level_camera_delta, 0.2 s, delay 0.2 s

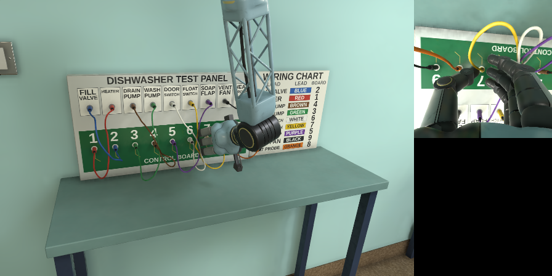R 29 339 905, -38 42 82, -91 0 -42, 14, tips 0 -20 176, 30 17 178, 0 18 178, -30 17 178. Camera 450, 1 34 94, 100 -3 0

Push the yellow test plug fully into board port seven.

R497503507500500500497t500502500i500499500m500499501r500499500
